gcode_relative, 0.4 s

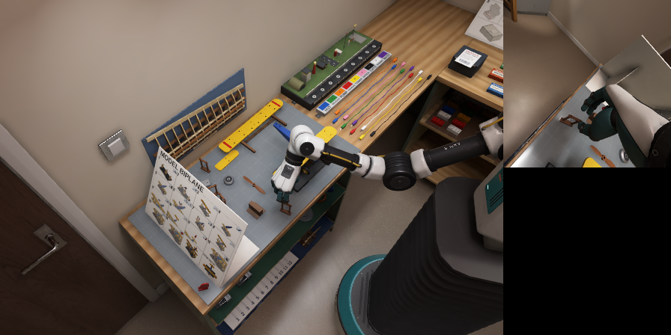R 587 -52 981, -1 0 -100, 32 95 -1, 21, tips 15 29 124, 23 65 125, 6 65 125, -10 40 66, -21 39 59. Base. Camera 510 576 2071, 17 -54 -82, -97 -25 -4

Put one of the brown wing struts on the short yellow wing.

G91 G1 X0.7 Y5.6 Z-17.2 A0.0 B0.4 C2.2 S21.0
